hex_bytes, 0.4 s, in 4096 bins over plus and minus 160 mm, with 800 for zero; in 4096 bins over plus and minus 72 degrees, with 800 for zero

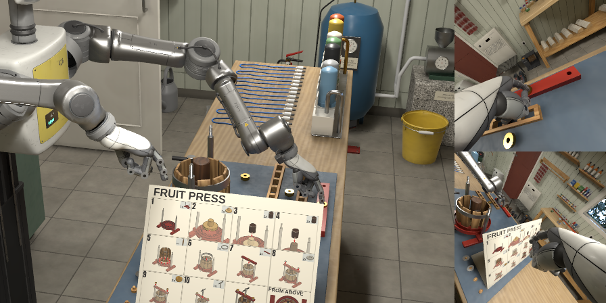R -182 740 1317, 0 100 0, 97 0 25, 0, tips 27 85 102, 31 118 131, 5 43 69, -11 41 63. L 241 1062 1813, -14 99 -1, -99 -14 -8, 0, tips 27 -86 102, 29 -120 131, 6 -43 71, -10 -40 63. Base. Camera 1110, 1 45 89, 100 -2 0

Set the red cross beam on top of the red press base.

800800800800800800FFF8008008008008008008008008008008008009E9888819800800800FFF8008008008208017FE800800800800800800800800800
